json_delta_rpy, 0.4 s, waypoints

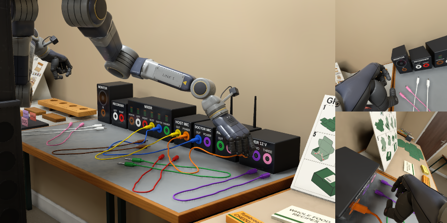R 461 -468 58, 21 0 -98, -4 -100 -1, 12, tips 18 28 106, 18 66 108, 6 43 74, -10 40 66, -21 39 60. L 357 419 213, 21 -13 -97, -92 -36 -15, 12, tips 17 -28 106, 17 -66 108, 6 -43 74, -10 -40 66, -21 -39 60. Base. Camera -682 -1476 504, 63 75 -20, 76 -64 0

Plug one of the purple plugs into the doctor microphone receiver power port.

{"right": {"position": {"x": 8.6, "y": -15.5, "z": -11.3}, "rotation": {"roll": -0.3, "pitch": -0.4, "yaw": 0.1}, "thumb": {"thumb_x": -0.1, "thumb_y": 0.0, "thumb_z": -0.1}, "index": {"index_x": -0.6, "index_y": -0.3, "index_z": 0.2}, "middle": {"middle_x": 0.0, "middle_y": 0.1, "middle_z": 0.2}, "ring": {"ring_x": -0.1, "ring_y": 0.0, "ring_z": -0.5}, "little": {"little_x": 0.2, "little_y": 0.0, "little_z": 0.0}}, "left": {"position": {"x": -0.5, "y": 0.7, "z": -0.2}, "rotation": {"roll": 0.1, "pitch": 0.1, "yaw": -0.3}, "grip": 0.13, "thumb": {"thumb_x": 0.3, "thumb_y": 1.0, "thumb_z": 0.2}, "index": {"index_x": -0.3, "index_y": 0.7, "index_z": 0.1}, "middle": {"middle_x": 0.0, "middle_y": 0.0, "middle_z": 0.7}, "ring": {"ring_x": 0.0, "ring_y": 0.0, "ring_z": -0.7}, "little": {"little_x": 0.4, "little_y": 0.5, "little_z": -0.7}}, "base": {"forward": -0.2, "left": 0.0, "turn_left": 0.0}}
